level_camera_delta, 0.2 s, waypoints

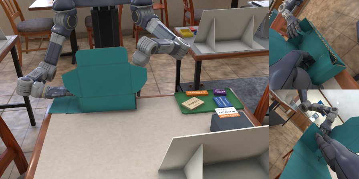R -293 677 1053, 56 82 -10, 83 -55 10, 29, tips 53 105 74, 27 144 96, 4 153 102, -17 145 97, -41 123 85. L -45 634 1052, 15 97 -17, 99 -14 4, 62, tips 15 -8 124, 21 -86 125, 4 -86 125, -13 -86 122, -27 -88 110. Base. Camera 1428, -2 50 87, 100 4 0

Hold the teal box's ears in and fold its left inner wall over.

R502508500506500503499t498500500i501498502m500501499l498495503 L501500499500502512504t501504500i500499500m500499500r500498500l500498499 B500500501
